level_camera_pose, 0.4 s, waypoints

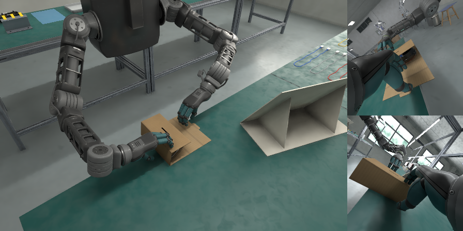R -44 639 552, 51 80 33, 66 -61 44, 68, tips 15 7 124, 21 89 125, 4 90 125, -12 88 122. L 64 653 733, -18 97 -16, 71 24 66, 49, tips 15 -15 124, 21 -80 125, 4 -79 125, -12 -79 122. Base. Camera 1492, 1 66 75, 100 -1 0
R489660388551580533566439544068t500500500i500500500m500500500r500500500 L516663433482597484571524566049t500500500i500500500m500500500r500500500 B500500500

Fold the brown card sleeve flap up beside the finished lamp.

R489662388549581532568441544053i500494500m500486499 L515662440467586462556551565042t500497500i500503500m500502500r500501500
